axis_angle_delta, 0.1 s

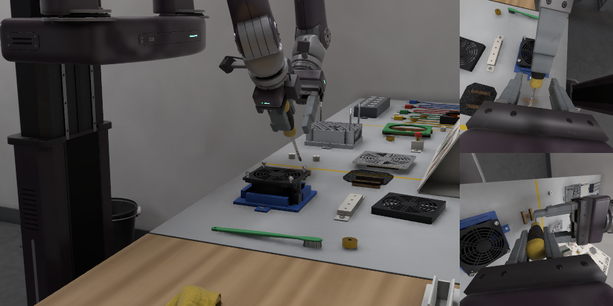R 372 24 964, -1 70 -71, 0 71 70, 30. L 372 63 942, 1 -67 -74, -100 0 -1, 55. Base. Camera 731 -1068 1163, -39 89 -23, 92 40 0

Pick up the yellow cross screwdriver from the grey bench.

right position: -0.2 -0.4 1.8; rotation: -0.23 -0.65 0.73 15.8; gripper: 0.0
left position: 0.0 3.0 0.0; rotation: 0.17 0.40 -0.90 0.1
